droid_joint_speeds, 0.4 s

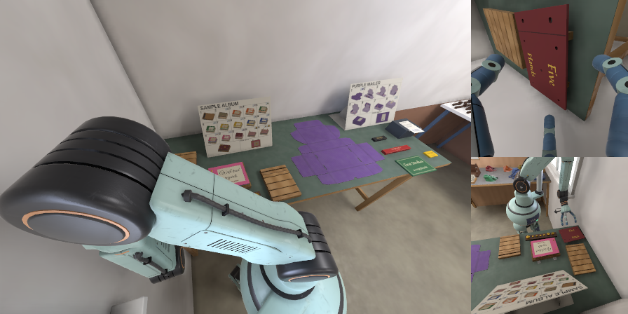R joints -49 36 138 -105 52 33, 357 171 80, 68 -29 -67, -26 76 -59, 121, tips 0 -70 148, 59 34 148, -59 34 148. Torso joints 302. Base. Head -43 50. Camera 27 157 731, 47 -45 -76, -69 -73 0

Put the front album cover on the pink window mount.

[0.37, -0.42, -0.07, 0.33, -0.65, 0.93, 0.00, 0.000, -0.051, -0.036, 0.053, 0.031, -0.038, -0.053, 0.030, -0.038, 0.000, 0.000, 0.000, 0.000, 0.00, 0.00]
